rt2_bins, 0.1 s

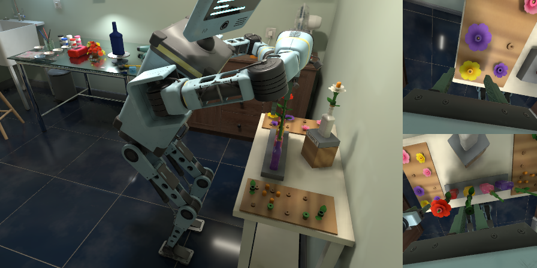R 452 39 1037, 0 -2 -100, 5 -100 2, 20. L 408 305 836, 0 0 -100, -1 -100 0, 67. Base. Camera 429 -973 1479, -25 80 -55, 95 31 1

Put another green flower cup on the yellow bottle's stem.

0 128 128 126 128 128 128 220 128 128 124 128 128 128 99 128 128 128
